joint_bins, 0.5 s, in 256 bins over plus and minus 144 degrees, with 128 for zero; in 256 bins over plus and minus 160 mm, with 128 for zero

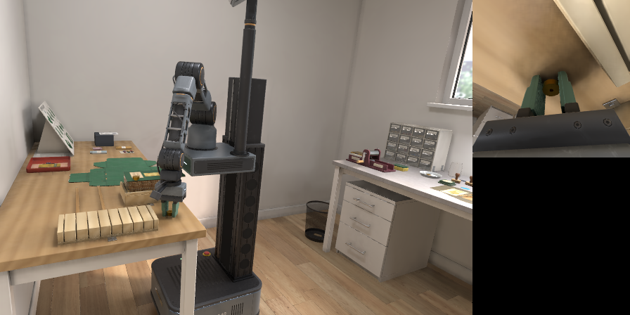R joints -56 53 98 0 29 -1, 321 387 13, 0 0 -100, 83 -55 0, 23. Torso joints 551. Base. Camera 612 1355 460, -47 -85 -23, -88 47 8

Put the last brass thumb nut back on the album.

128 126 129 127 128 124 0 128 128 128 128
